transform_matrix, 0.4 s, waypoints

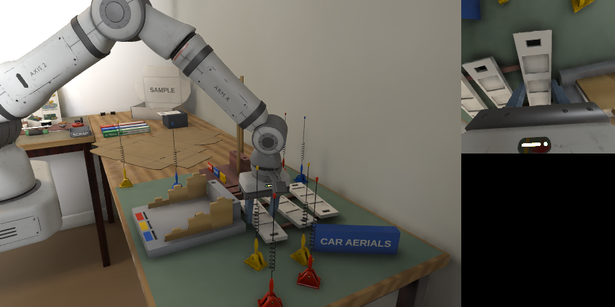R 588 -306 26, 5 19 -98, -97 25 0, 51. Base. Camera 159 -866 431, 50 80 -33, 85 -53 -1
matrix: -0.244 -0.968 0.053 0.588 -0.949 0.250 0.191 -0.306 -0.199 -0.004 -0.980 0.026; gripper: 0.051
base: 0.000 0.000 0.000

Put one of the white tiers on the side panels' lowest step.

matrix: -0.220 -0.974 0.049 0.586 -0.955 0.225 0.192 -0.303 -0.198 -0.005 -0.980 0.107; gripper: 0.043
